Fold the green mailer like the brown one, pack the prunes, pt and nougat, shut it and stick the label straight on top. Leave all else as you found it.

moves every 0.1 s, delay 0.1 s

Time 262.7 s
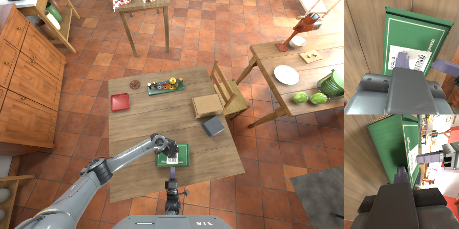C568 R503730245501541591500409541000e548642173 L506725268514599502499502400000e424643240 E500569

L499505469
L499505470
L500504472
L499504475
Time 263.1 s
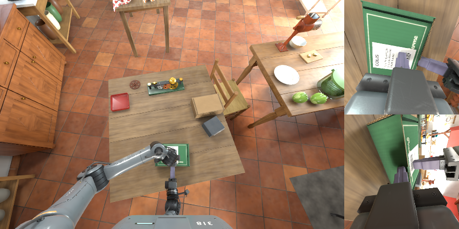C568 R503730245501541591500409541000e548642173 L506725259514599502499502400000e422644236 E500569

L499504482
hold
hold
hold
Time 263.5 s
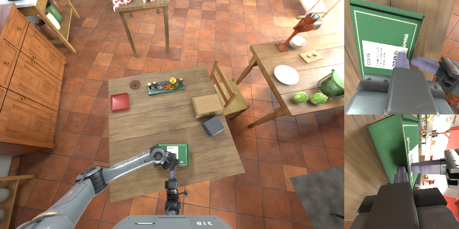C568 R503730245501541591500409541000e548642173 L506725254514599502499502400000e420644234 E500569

L499495496
R501499501500500500515 L499486497498500499520
R505492495 L497476503499500495500
R511482490500500500540 L491471507500500490540
